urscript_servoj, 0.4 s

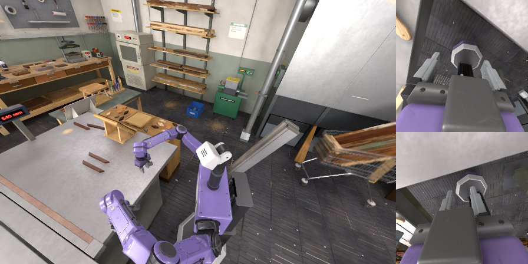R joints 108 41 89 96 62 124 -142, 504 -159 251, 0 0 -100, -42 -91 0, 37. L joints 146 25 39 96 -15 -87 65, 504 161 252, 0 0 -100, 0 -100 0, 94. Torso joints 739. Base. Camera 182 424 1115, -2 -77 -64, -99 -5 10
servoj([1.8887, 0.7226, 1.5522, 1.6803, 1.0796, 2.1566, -2.4785]) # right
rq_move(155) # right
servoj([2.5518, 0.4447, 0.6806, 1.6787, -0.2697, -1.5222, 1.1375]) # left
rq_move(0) # left
set_torso([0.739])
set_base([0.000, 0.000, 0.0000])

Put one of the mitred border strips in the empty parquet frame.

servoj([1.8905, 0.7261, 1.5541, 1.6884, 1.0795, 2.1576, -2.4741]) # right
servoj([2.5583, 0.4483, 0.6801, 1.6873, -0.2714, -1.5202, 1.1399]) # left
set_base([0.068, 0.000, -0.0002])
